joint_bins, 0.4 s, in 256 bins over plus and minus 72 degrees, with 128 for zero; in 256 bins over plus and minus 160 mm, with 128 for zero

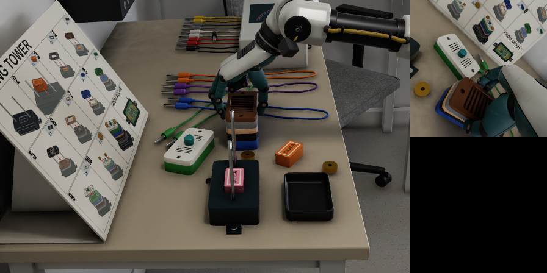R joints 23 33 76 29 -63 -3, 541 -496 911, 0 -7 -100, 99 -10 0, 53, tips 15 13 124, 23 80 126, 6 80 125, -10 43 56, -22 41 51. Torso joints 424. Base. Camera 599 524 1441, 1 -87 -50, -100 3 -8

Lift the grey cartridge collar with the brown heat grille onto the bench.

128 128 128 128 128 128 154 127 109 130 129 139 129 128 140 130 128 128 128 128 128 128 128 128 128 128
